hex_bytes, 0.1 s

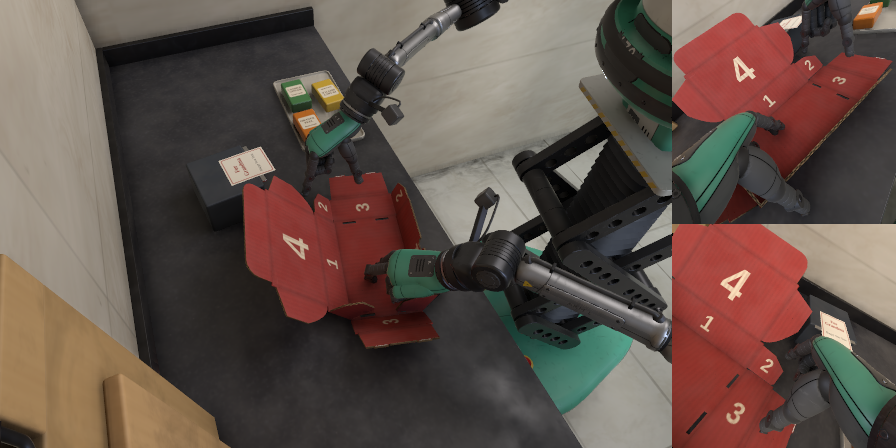R -9 697 636, 6 98 -20, -95 -1 -30, 63, tips 15 -7 125, 15 99 126, 6 44 74, -10 40 66, -21 39 59. L 120 724 442, 5 97 23, 98 0 -22, 96, tips 15 12 123, 24 -105 124, 8 -104 125, -10 -40 66, -21 -39 60. Base. Camera 743, 0 79 61, 100 0 0

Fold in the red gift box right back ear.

7FE80E80680080080057D800800800800800800800800800800800800800800800800800800800800800017800800800800800800800800800800800800800800800800800800
